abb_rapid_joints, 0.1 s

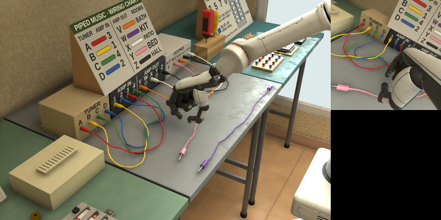R joints -9 -2 126 0 19 4, 585 118 50, 2 16 -99, 100 -2 2, 7, tips 24 46 155, 25 88 157, 9 62 105, -14 57 94, -30 56 85. Torso joints 317. Base. Camera 29 1136 800, 45 -72 -52, -85 -53 0
MoveAbsJ [-8.6,-1.6,126.1,-0.5,19.0,4.4], vmax, fine, tool0;
g_MoveTo 7.3;
Set_thumb [24.2,46.2,154.6];
Set_index [25.3,87.7,156.6];
Set_middle [8.7,61.8,105.3];
Set_ring [-13.6,56.9,93.6];
Set_little [-30.5,55.5,84.8];
Set_torso [316.7];
Set_base [0.0,0.0,0.0];

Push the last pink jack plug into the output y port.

MoveAbsJ [-11.0,-2.2,127.0,17.6,20.8,-19.3], vmax, fine, tool0;
g_MoveTo 7.1;
Set_thumb [23.8,45.4,154.6];
Set_index [24.9,87.2,156.5];
Set_middle [8.7,61.7,105.0];
Set_ring [-13.6,56.8,93.1];
Set_little [-30.3,55.6,84.4];
